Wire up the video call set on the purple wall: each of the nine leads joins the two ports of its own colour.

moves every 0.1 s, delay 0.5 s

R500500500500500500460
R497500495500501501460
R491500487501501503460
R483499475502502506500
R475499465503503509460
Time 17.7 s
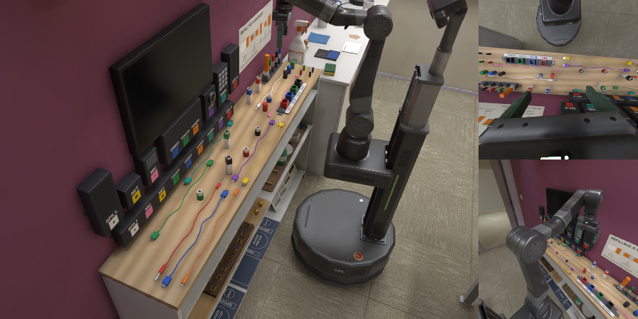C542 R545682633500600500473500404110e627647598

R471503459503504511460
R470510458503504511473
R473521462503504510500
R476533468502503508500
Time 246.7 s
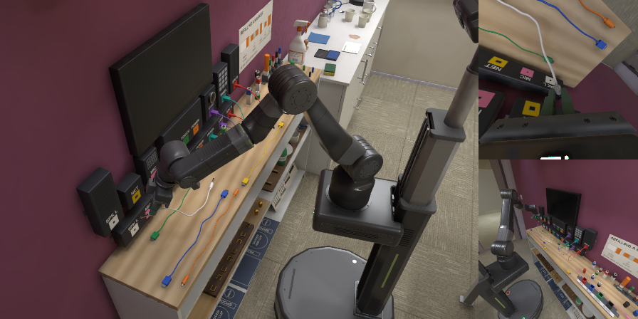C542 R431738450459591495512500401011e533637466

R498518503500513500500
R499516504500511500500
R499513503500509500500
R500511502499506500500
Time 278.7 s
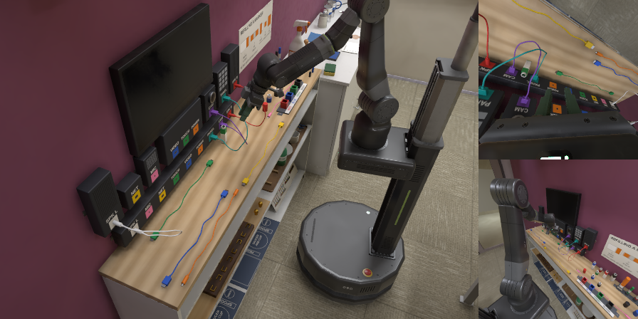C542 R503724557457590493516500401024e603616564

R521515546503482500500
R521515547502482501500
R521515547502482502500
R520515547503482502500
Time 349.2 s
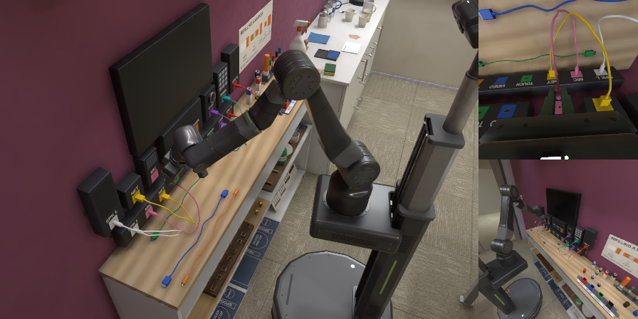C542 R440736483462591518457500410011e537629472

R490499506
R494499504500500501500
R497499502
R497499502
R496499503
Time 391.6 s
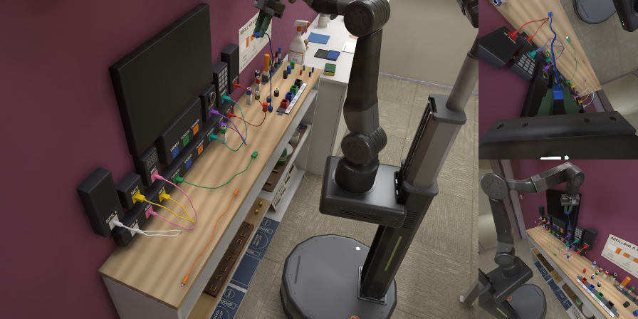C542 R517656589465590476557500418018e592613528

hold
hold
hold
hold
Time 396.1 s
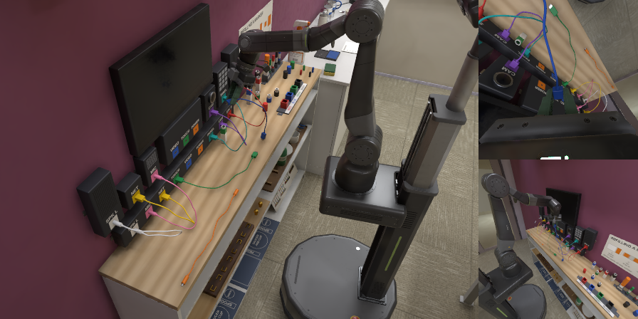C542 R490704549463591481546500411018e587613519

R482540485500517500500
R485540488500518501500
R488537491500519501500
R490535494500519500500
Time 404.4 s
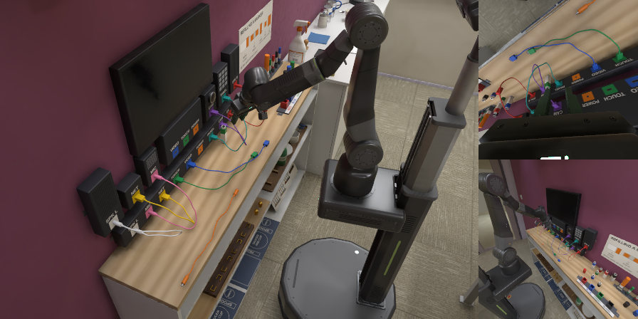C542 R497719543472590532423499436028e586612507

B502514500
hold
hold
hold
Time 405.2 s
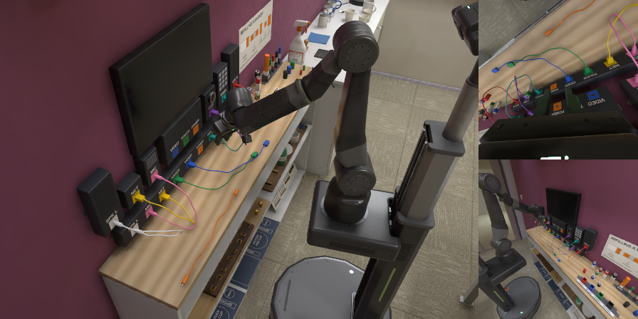C542 R484719515472590533423500436028e572612478

R503503499500503500496
R506508497500508500500
R508514496500512500500
R509518495500516500500
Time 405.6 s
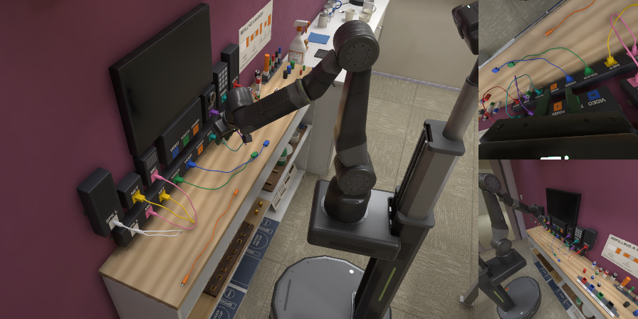C542 R484719516472590533423499436028e572612479

R508522496500518500500
R506525498500519500500
R505526499500519500500
R505526498500519500500
R506526498499519500500
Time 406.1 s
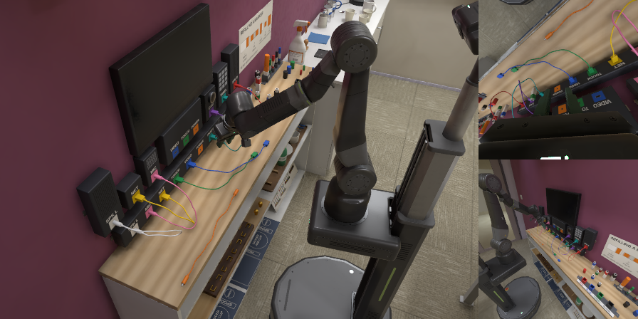C542 R486722515476590535417499445028e570612478

R506526498499519500500
R506525498500519500500
R505525498500519500500
R505526498500519500500
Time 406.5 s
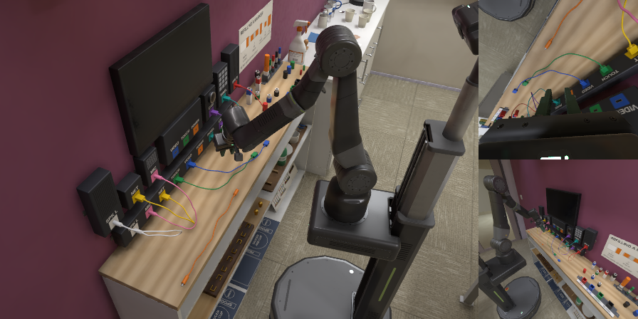C542 R489733514487590541405500470024e560615477

R506526497500518500500
R508527496500518500500
R509529495499517500500
R509527494499513500500
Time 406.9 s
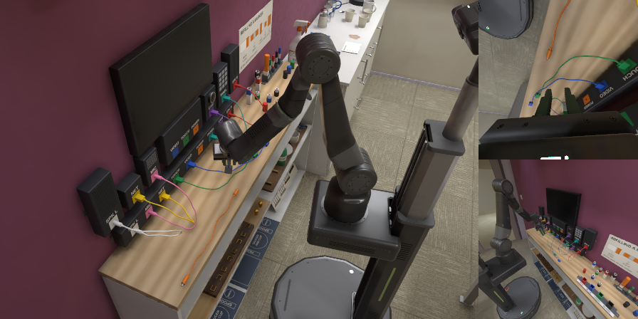C542 R491744513499590543400500498024e548620476

R509522494500509500500
R507512496500505500500
R503504499
hold
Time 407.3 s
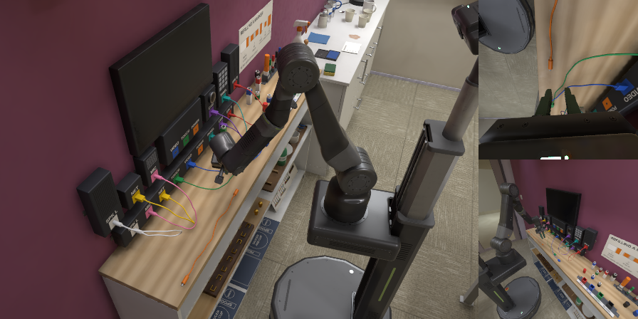C542 R493756511511590541403500525024e536626475

hold
hold
hold
hold
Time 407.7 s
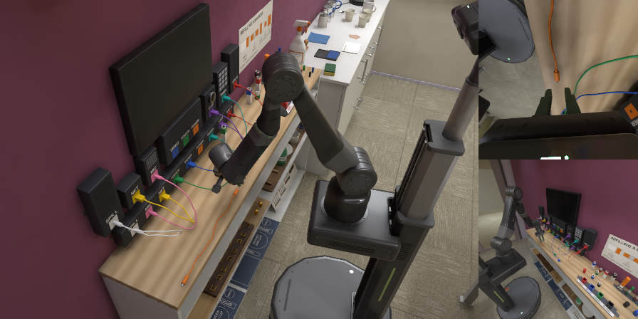C542 R497765509517590539408500540024e528631474

R502499501
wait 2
R501499500
hold
R501504500
R501512499
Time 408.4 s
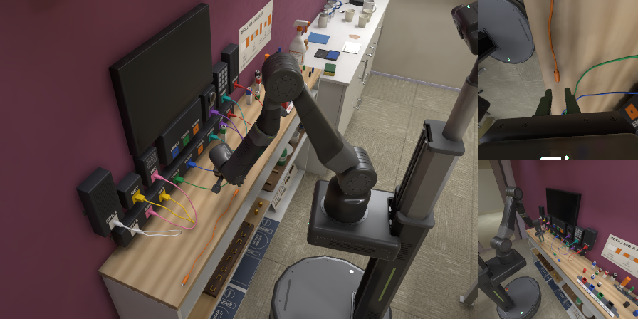C542 R497765509517591539408500540024e528631475

R501518499
R500521499
R501520500
R501517500
R501512500
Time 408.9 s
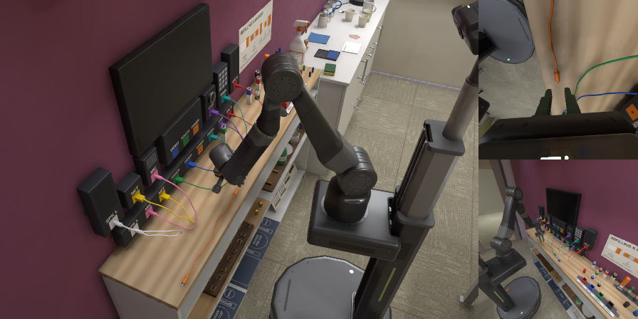C542 R497767509517591539408500540024e528632475

R501505500500500501500
hold
hold
hold
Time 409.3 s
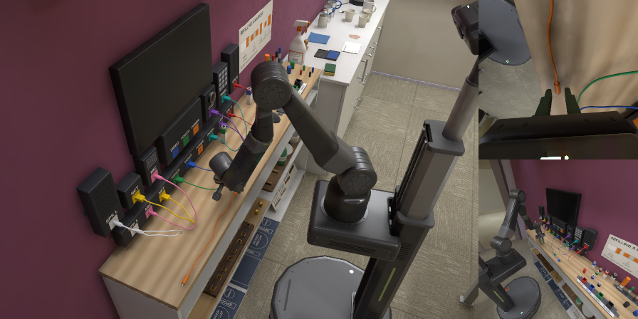C542 R497775509517591539408500540024e521637474

R501500500500500500475
hold
R501499500
hold
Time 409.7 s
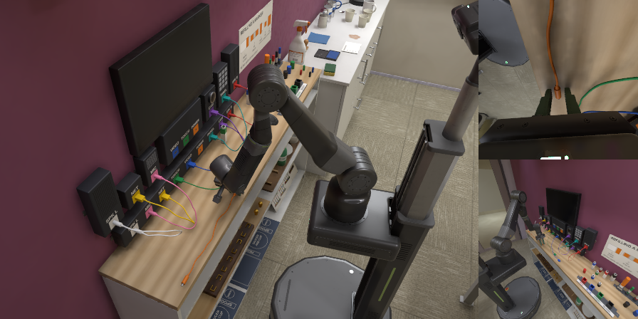C542 R497778509516591539408500540024e518640475

hold
hold
hold
hold
R501498500
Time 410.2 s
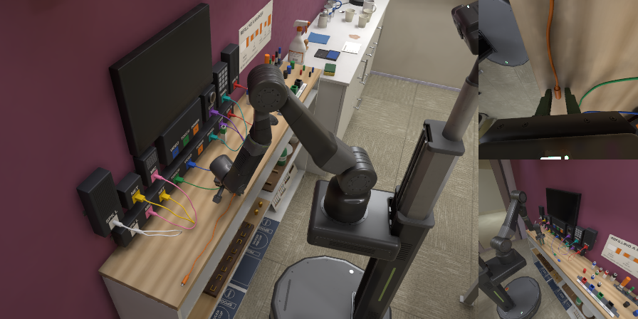C542 R497778509517591539408500540021e518640475

R501496500
R501492500
R501486499
R500480498500499500500
R498475496500498500500
R496470495501497500500
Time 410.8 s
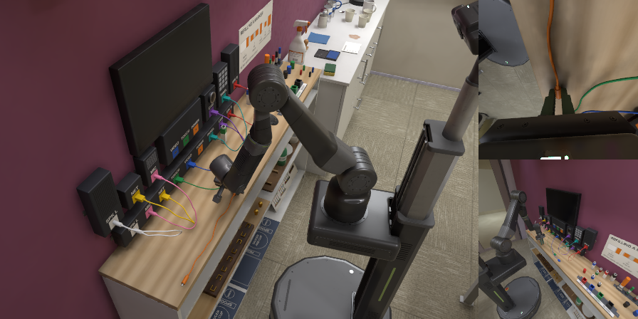C542 R497777509517591539408500540011e519639474

R495466493501495499500
R493460491501493499500
R492455489502492500500
R490452486502490500500
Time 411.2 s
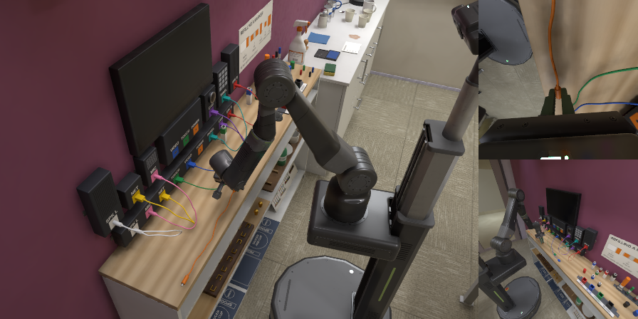C542 R496771508516591539408500539011e523636474

R488452484503489499500
R485453481503487499500
R483454477503486499500
R482456475503485500500
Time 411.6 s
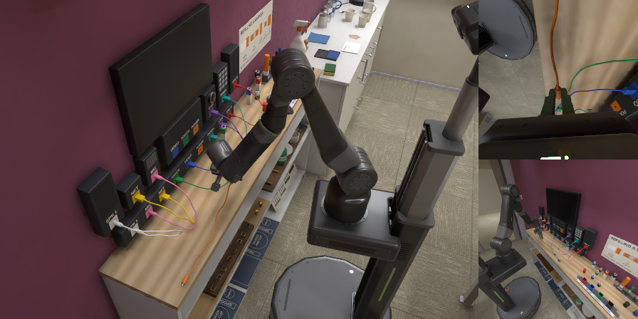C542 R493755505513590542405500531011e534627472

R481459473503485500500
R481461470503486500500
R480462468503486500500
R479464466502486500500
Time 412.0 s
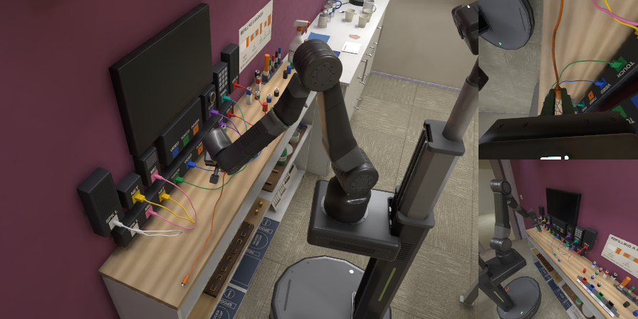C542 R487735497506588547401500513011e548620469

R478466465502487501500
R478467463502487501500
R478468462502487501500
R479467463502488501500
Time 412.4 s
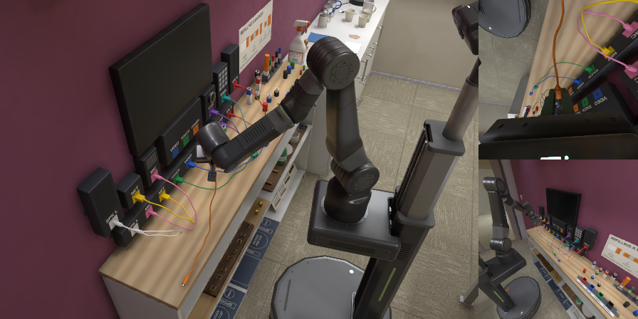C542 R479717485495586551400500491011e557617466

R480465464502488501500
R481464465501489501500
R482462467501490501500
R483461471501491500500
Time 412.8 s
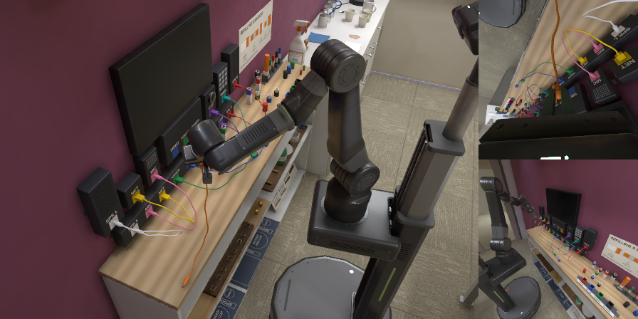C542 R469702469485584552404500471011e559617462

R486460475500492500500
R489461483499494500500
R492462492499496500500
R495466502498498499500
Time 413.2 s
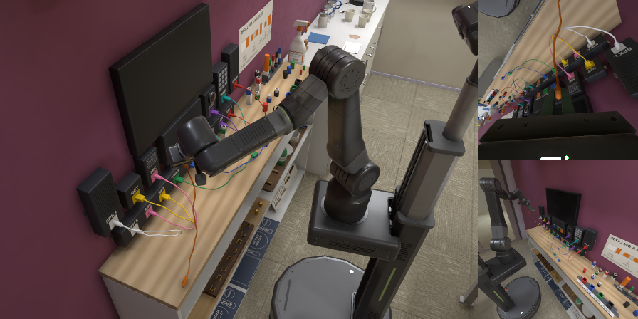C542 R460687453475583550410500456011e558618457

R498471511497501498500
R501476519497503498500
R503480525497504498500
R506485530496506498500
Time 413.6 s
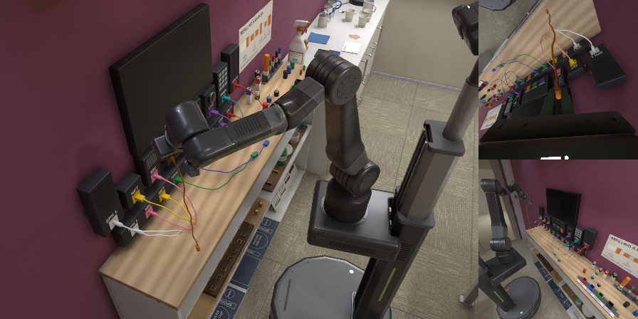C542 R454670443470583547416500446011e555620453

R507490534496507498500
R508494534496507498500
R508497531496506498500
R507499527497505498500
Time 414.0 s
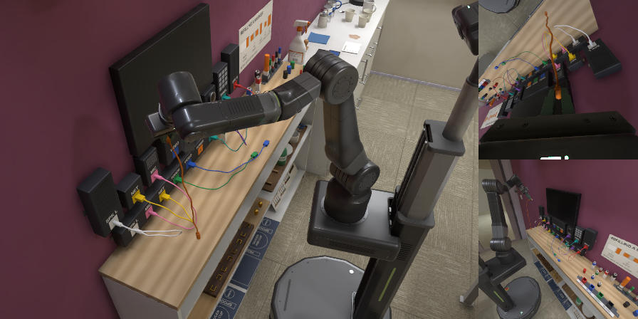C542 R453659448473585544415500448011e554620454

R506499522498504499500
R505500516499503500500
R504499510499502500500
R503499506
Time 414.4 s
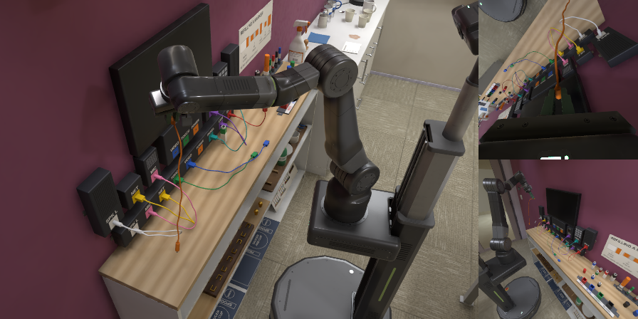C542 R455655462480589541410500456011e554619460

hold
hold
hold
hold
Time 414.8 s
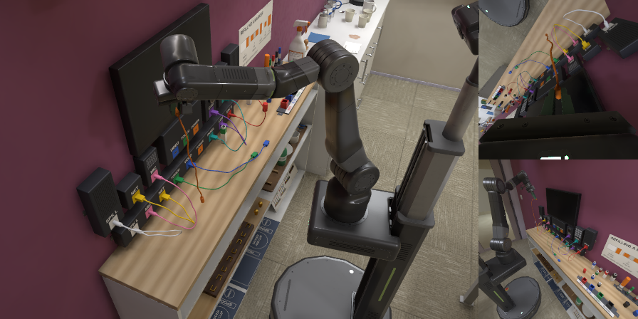C542 R457655470483590540408500461011e556617464

hold
hold
hold
hold
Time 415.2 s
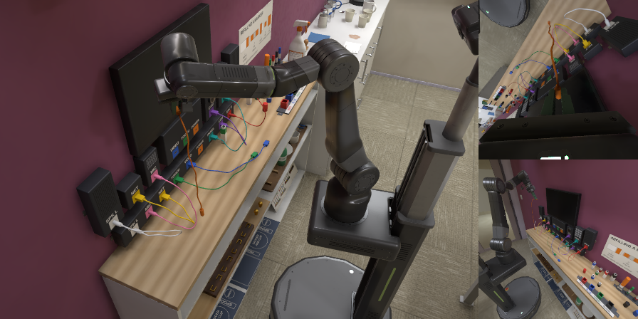C542 R457655471483590539408500462011e556617464

hold
hold
hold
hold
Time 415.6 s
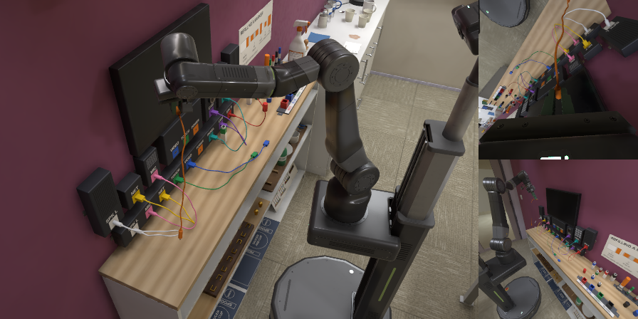C542 R457655471483590539408500461011e556617464

hold
hold
hold
hold
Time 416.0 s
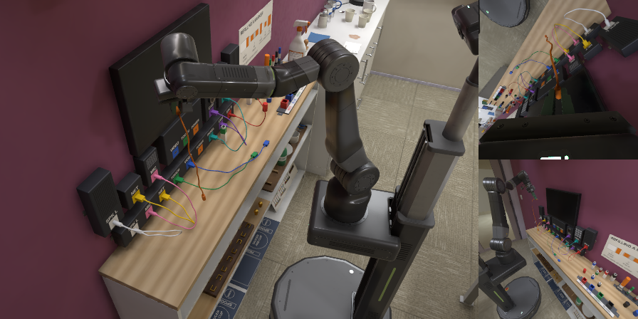C542 R457655471483590539408500461011e556617464

hold
hold
hold
hold
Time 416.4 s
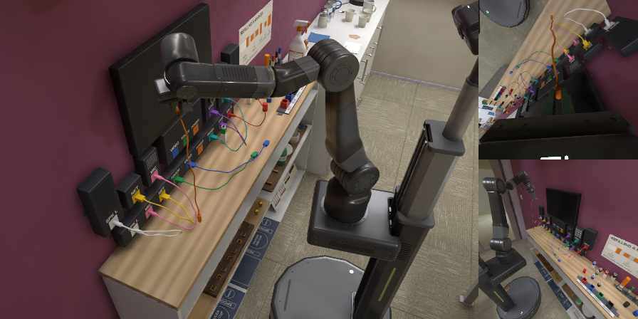C542 R457655471483590539408500461011e556617464

hold
hold
hold
hold
